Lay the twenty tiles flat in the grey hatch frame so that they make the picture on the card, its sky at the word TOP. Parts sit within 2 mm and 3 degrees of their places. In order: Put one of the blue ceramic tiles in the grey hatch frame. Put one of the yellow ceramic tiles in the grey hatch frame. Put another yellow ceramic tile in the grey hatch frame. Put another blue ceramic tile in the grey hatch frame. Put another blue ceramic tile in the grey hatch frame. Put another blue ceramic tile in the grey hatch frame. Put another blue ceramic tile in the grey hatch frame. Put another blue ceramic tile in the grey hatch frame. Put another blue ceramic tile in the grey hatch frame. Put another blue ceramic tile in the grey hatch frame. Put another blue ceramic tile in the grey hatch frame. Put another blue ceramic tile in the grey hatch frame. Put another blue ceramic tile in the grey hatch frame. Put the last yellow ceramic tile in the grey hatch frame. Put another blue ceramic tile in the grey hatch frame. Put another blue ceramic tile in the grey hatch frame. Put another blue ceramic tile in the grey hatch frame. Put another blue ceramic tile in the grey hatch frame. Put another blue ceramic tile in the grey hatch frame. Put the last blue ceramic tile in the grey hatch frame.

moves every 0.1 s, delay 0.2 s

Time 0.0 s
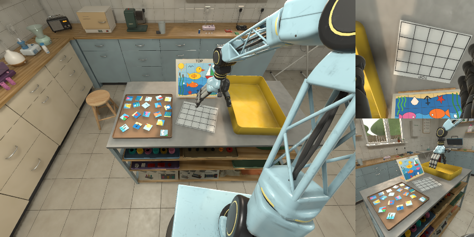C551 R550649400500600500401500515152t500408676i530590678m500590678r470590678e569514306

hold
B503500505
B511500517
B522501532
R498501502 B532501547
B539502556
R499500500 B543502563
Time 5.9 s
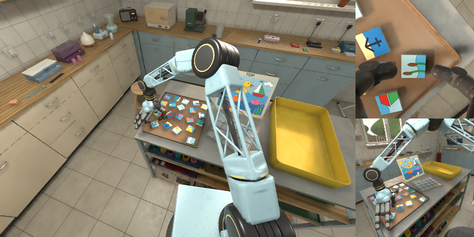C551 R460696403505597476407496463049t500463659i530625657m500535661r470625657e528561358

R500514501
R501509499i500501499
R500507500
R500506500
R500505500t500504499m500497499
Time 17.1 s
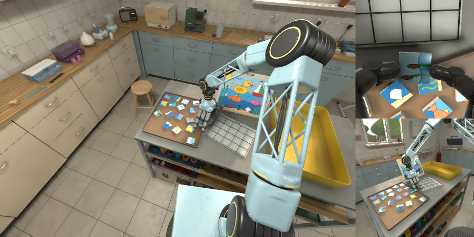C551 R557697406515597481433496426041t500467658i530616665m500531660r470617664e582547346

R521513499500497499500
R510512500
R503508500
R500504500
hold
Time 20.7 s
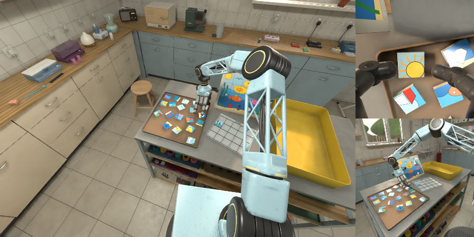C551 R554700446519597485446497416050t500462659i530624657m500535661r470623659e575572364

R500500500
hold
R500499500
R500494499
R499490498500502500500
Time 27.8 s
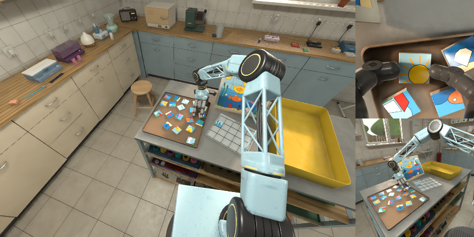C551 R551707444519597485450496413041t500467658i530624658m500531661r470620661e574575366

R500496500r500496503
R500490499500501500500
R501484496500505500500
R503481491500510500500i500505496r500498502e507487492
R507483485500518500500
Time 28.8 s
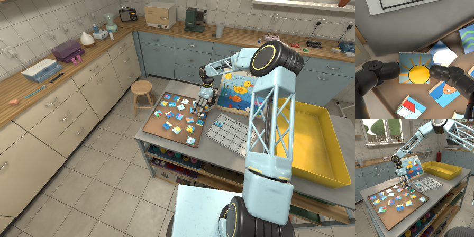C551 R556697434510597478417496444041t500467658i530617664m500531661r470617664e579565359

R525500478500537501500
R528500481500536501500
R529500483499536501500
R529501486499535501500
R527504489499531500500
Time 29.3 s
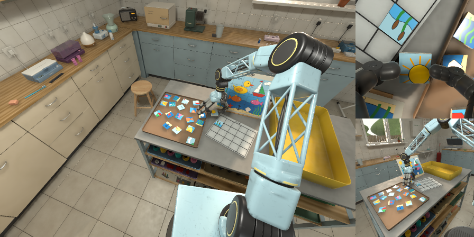C551 R568697421494597477401496510041t500467658i530617664m500531661r470616664e587556351

R524506492500527500500
R518509494500520500500
R513510496500513500500
R507510498500507500500
R502508500
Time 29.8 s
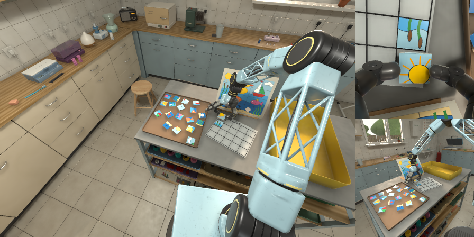C551 R580700417483597482418496557041t500467658i530617664m500531661r470616664e595553345

R500504500
hold
hold
hold
R500504500
R500508499500501500500
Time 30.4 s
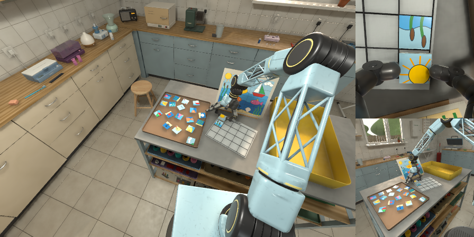C551 R581703416482597483420496560041t500467658i530617664m500531661r470616664e596554346

R500508498
R500505498t500502499i500502499m500498499r500500501
R500503498t500501500i500501499m500499500r500499501
R499503499t500499500i500499500m500501500r500499500
Ri500500501r500500499
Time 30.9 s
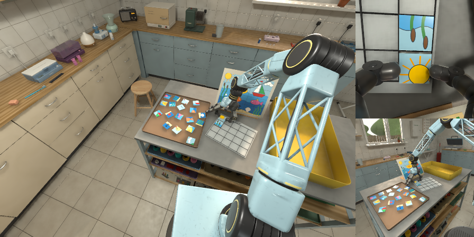C551 R581706416482597484421496561041t500467658i530617663m500531661r470618663e597555347

Rt500498500m500501500r500499500
Rt500498500m500502500r500498502
Rt500496500m500504500r500497502
Rt500496501i500498501m500504501r500497503
Ri500499501r500496503
R499500500i500501500r500496503
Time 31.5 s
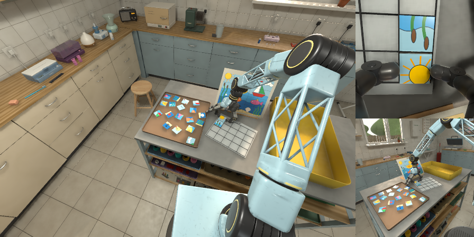C551 R581706415481597484421495561045t500465658i530617663m500534661r470618662e597555346

R499495500
R497488501499500499500r500496503
R489482504499503499500i500501499r500500501
R478480508500507500500i500506495m500499500r500506496
R462485514500513500500i500506495m500499499r500508494
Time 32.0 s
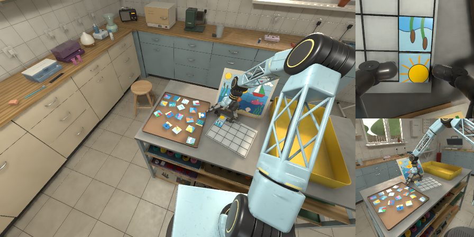C551 R581704415482597484421495562051t500462659i530616665m500536662r470615665e597554345

R450491518500517500500i500508493r500506495
R441496521500520500500t500501499r500505496
R437498522500521501500r500503497
R436500523500521501500i500505496r500502498
R436500523500522500500r500503497
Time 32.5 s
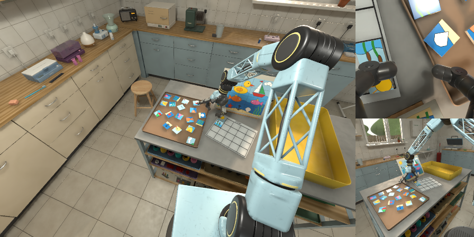C551 R559697424478597489440496580050t500462659i530621661m500535661r470622659e584550348

R435500523501522500500i500503497r500504496
R435499522501521500500
R436500523501521500500
R436500523501522500500r500503497
R435500523502522500500
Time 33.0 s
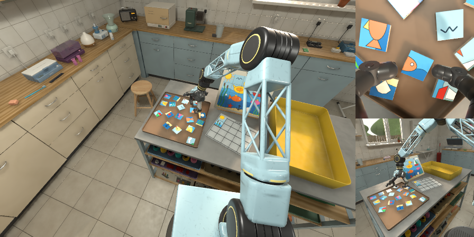C551 R524697437476597498477496597049t500463658i530624657m500535661r470622660e561553354

R436500522502521500500
R438500522502521500500
R442501521501520500500r500503497
R452504517501516500500
R464509512502512500500
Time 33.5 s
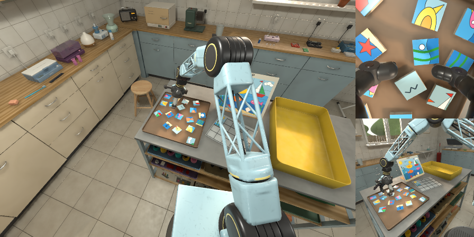C551 R490697450477597508517495598049t500463658i530625657m500535661r470621660e534559357

R479512508502507500500r500503497
R490512504501504500500
R497508503r500503497
Rr500503497
Rr500503497
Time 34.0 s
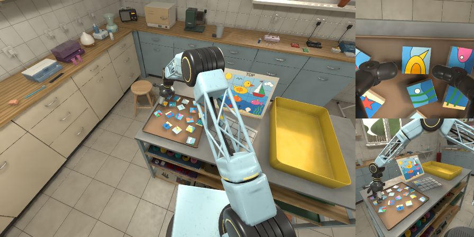C551 R473701456480597513537495593049t500463658i530625657m500535661r470619662e518567358

Rr500503497
R500501500
R498505501
R497510503
R498510502
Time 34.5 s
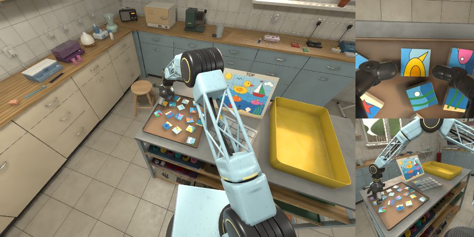C551 R472702457480597514537494593049t500463658i530625657m500535661r470616664e518567358

R500507501t500501499m500498499r500509492
R500504500501501501500t500505499m500495499
hold
R500501500500500500500m500496500
Rt500503500m500496500
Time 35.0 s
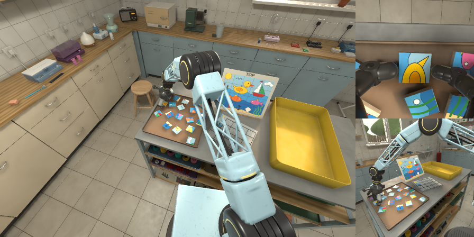C551 R471707457479597514538494592046t500464658i530625657m500534660r470619662e517571360

Ri500498501m500498499r500504496
Ri500495504r500503498
Ri500494505r500502499
Ri500497503r500501499
R501499500i500496503m500497499
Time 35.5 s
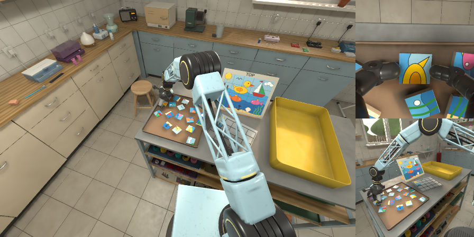C551 R471707457479597514538494592041t500467658i530622659m500532661r470619662e517571360

R501495500
R501489499i500497503r500501499
R505482497
R513479493500501500500
R527481486500502500500i500501499
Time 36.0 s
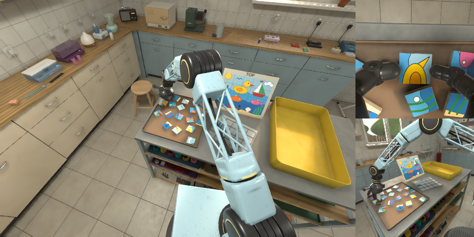C551 R472704457479597515538494592041t500467658i530618663m500532660r470617664e517569359

R540486480500503500500
R550492475499503500500
R555497471499503500500i500500499
R557500469499504500500i500499501
R558500469499504500500i500498502
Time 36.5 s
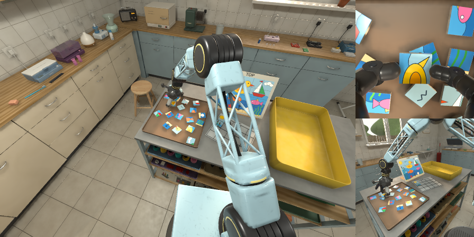C551 R491697447480597516542494591041t500467658i530618663m500532660r470616665e527555353

R558500470499504500500
R558500470499503500500i500500499
R558499470499503500500i500503498
R558499470499504500500
R558500470499504500500
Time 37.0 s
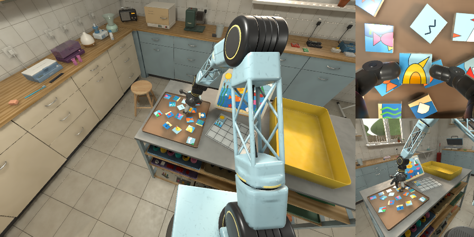C551 R522697430481597517548494588041t500467658i530615665m500532660r470616665e547542346

R558500470499504500500
R558500470499504500500
R558500470499504500500
R558500470499503500500
R556500471499503500500
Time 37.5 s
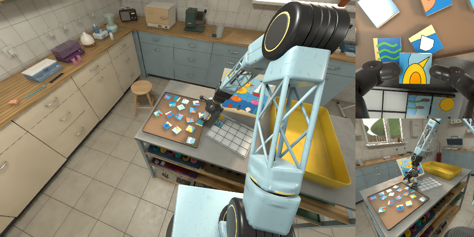C551 R553697414482597518555494584041t500467658i530617663m500532660r470616665e567534337

R551503474499503500500
R543506478499503500500
R531510484
R520513490500502500500
R509512496
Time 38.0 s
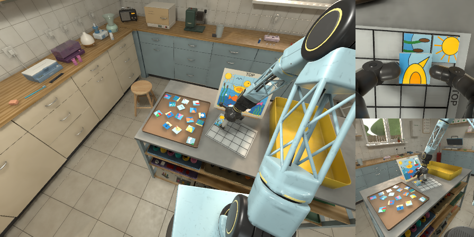C551 R580698400483597519559495580041t500467658i530617663m500532660r470616665e586532328

R502508499
R500504500
hold
hold
hold
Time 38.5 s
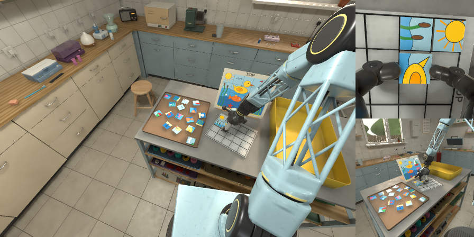C551 R584703398483597519560495580041t500467658i530617663m500532660r470616665e592535329

R500504500
R500508500499500499500
R499508500
R498505500i500502499m500498499r500503498
R499503499t500501500i500501500m500499500r500501499
Rt500499500m500501500r500499500
